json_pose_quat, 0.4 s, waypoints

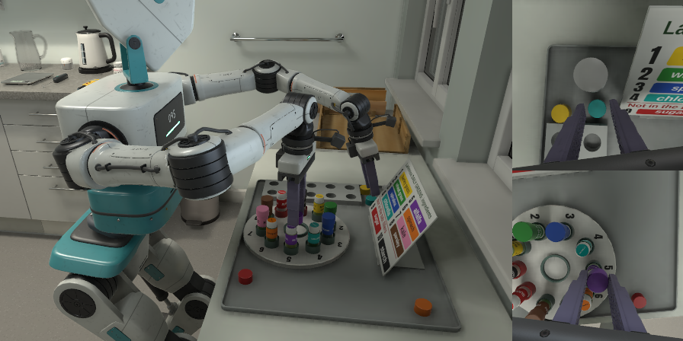R 461 -102 129, 0 0 -100, -24 -97 0, 32. L 673 185 61, 28 5 -96, 18 -98 0, 39. Base. Camera 490 -912 642, -13 89 -44, 99 14 -1
{"right": {"position": [0.461, -0.102, 0.129], "rotation": [0.000, -0.993, 0.121, -0.002], "gripper": 0.032}, "left": {"position": [0.673, 0.185, 0.061], "rotation": [0.012, -0.985, -0.088, -0.146], "gripper": 0.039}, "base": [0.000, 0.000, 0.000]}

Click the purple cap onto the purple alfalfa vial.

{"right": {"position": [0.453, -0.095, 0.119], "rotation": [0.004, -0.996, 0.089, 0.000], "gripper": 0.000}, "left": {"rotation": [0.012, -0.985, -0.089, -0.144]}}
